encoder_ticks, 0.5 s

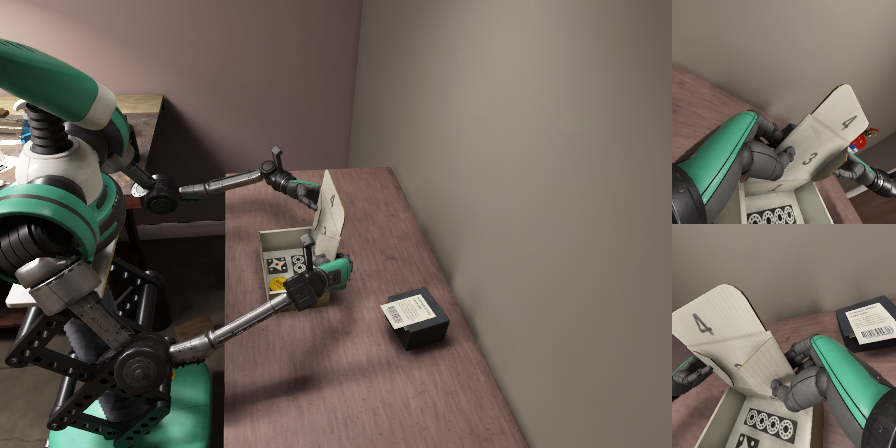R joints 34 26 -16 87 73 -59 33, 592 -97 1006, -6 88 -47, 100 3 -8, 19, tips 20 35 122, 20 69 125, 5 69 124, -12 67 121, -27 68 109. L joints 25 13 -3 84 86 -53 17, 590 89 1015, 2 -99 -12, -100 -2 -3, 0, tips 24 -48 119, 19 -61 125, 5 -60 124, -12 -57 121, -28 -60 109. Torso joints 299. Base. Camera 404 -933 1805, 18 76 -63, 98 -19 6
2437,2339,1866,3039,2883,1381,2419,19,20,35,122,20,69,125,5,69,124,-12,67,121,-27,68,109,2331,2192,2018,3008,3027,1439,2240,0,24,-48,119,19,-61,125,5,-60,124,-12,-57,121,-28,-60,109,299,0,0,2048

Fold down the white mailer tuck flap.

2454,2379,1904,3002,2942,1328,2361,44,15,18,124,21,76,126,4,76,125,-13,77,121,-27,77,109,2331,2192,2012,2996,3021,1435,2241,0,20,-71,105,20,-40,116,5,-51,121,-12,-53,120,-27,-60,109,299,0,0,2048
